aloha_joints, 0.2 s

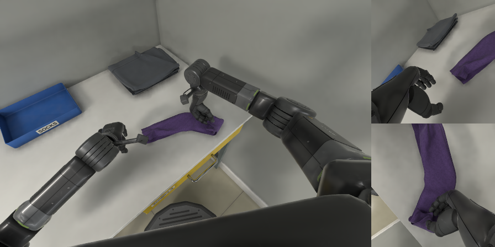R joints 56 21 -64 70 54 -100 -8, 451 -178 837, -48 -57 -67, 43 52 -74, 18, tips 15 30 124, 21 64 125, 4 63 125, -13 64 122, -28 66 110. L joints 16 35 -44 128 2 -88 58, 387 156 874, 9 1 -100, -99 -9 -9, 48, tips 15 -15 125, 21 -79 125, 4 -78 125, -13 -79 121, -27 -81 109. Torso joints 353. Base. Head -10 56. Camera 65 -12 1433, 54 -10 -83, -17 -99 0
[0.283, 0.611, -0.767, 2.233, 0.026, -1.541, 1.004, 0.50, 0.015, -0.015, 0.125, 0.021, -0.079, 0.125, 0.004, -0.078, 0.125, -0.013, -0.079, 0.121, -0.027, -0.081, 0.109, 0.969, 0.359, -1.116, 1.219, 0.945, -1.744, -0.146, 0.19, 0.015, 0.030, 0.124, 0.021, 0.064, 0.125, 0.004, 0.063, 0.125, -0.013, 0.064, 0.122, -0.028, 0.066, 0.110, 0.353, 0.000, 0.000, 0.000, -0.173, 0.978]

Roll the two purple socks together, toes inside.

[0.283, 0.610, -0.768, 2.233, 0.026, -1.541, 1.004, 0.50, 0.015, -0.015, 0.125, 0.021, -0.078, 0.125, 0.004, -0.077, 0.125, -0.013, -0.079, 0.121, -0.027, -0.081, 0.109, 0.968, 0.376, -1.090, 1.263, 0.955, -1.725, -0.137, 0.36, 0.015, 0.022, 0.124, 0.021, 0.070, 0.125, 0.004, 0.072, 0.125, -0.013, 0.071, 0.122, -0.028, 0.074, 0.110, 0.353, 0.000, 0.000, 0.000, -0.173, 0.978]
